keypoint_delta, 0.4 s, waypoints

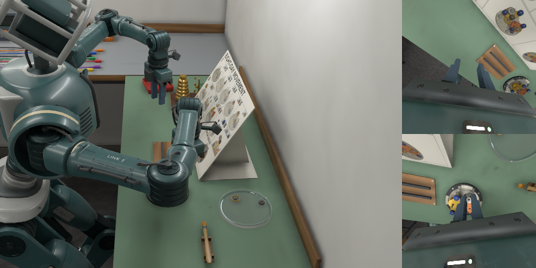R 1 843 1091, 0 100 0, 51 0 -86, 11. L -108 788 1419, 0 100 0, 57 0 -82, 40. Base. Camera 935, 3 55 84, 100 -5 0

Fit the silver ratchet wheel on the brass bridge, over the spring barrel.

R451509534505500490494500509 B500500500
